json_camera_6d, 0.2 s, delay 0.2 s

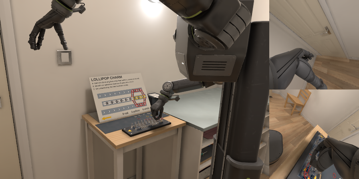R 135 179 1090, -1 97 23, -82 12 -56, 0, tips 15 35 92, 16 44 93, 6 38 53, -8 36 47, -18 35 43. L -281 -144 619, -1 97 23, 100 3 -7, 81, tips 13 10 103, 18 -89 104, 3 -89 105, -11 -90 102, -24 -88 86. Base. Camera 466, 1 -97 -23
{"right": {"position": [0.135, 0.179, 1.090], "rotation": [0.575, 0.193, -0.795, -0.818, 0.122, -0.562], "gripper": 0.000, "thumb": [0.015, 0.035, 0.092], "index": [0.016, 0.044, 0.093], "middle": [0.006, 0.038, 0.053], "ring": [-0.008, 0.036, 0.047], "little": [-0.018, 0.035, 0.043]}, "left": {"position": [-0.281, -0.144, 0.619], "rotation": [0.079, -0.227, 0.971, 0.997, 0.027, -0.074], "gripper": 0.081, "thumb": [0.013, 0.010, 0.103], "index": [0.018, -0.089, 0.104], "middle": [0.003, -0.089, 0.105], "ring": [-0.011, -0.090, 0.102], "little": [-0.024, -0.088, 0.086]}, "base": [0.000, 0.000, 0.000]}

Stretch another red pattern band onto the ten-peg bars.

{"right": {"position": [0.133, 0.178, 1.099], "rotation": [0.575, 0.192, -0.795, -0.818, 0.123, -0.562], "gripper": 0.000, "thumb": [0.016, 0.042, 0.087], "index": [0.017, 0.036, 0.088], "middle": [0.006, 0.038, 0.053], "ring": [-0.008, 0.036, 0.047], "little": [-0.018, 0.035, 0.043]}, "left": {"position": [-0.281, -0.144, 0.619], "rotation": [0.079, -0.227, 0.971, 0.997, 0.029, -0.074], "gripper": 0.081, "thumb": [0.013, 0.010, 0.103], "index": [0.018, -0.089, 0.104], "middle": [0.003, -0.089, 0.105], "ring": [-0.011, -0.090, 0.102], "little": [-0.024, -0.088, 0.086]}, "base": [0.000, 0.000, 0.000]}
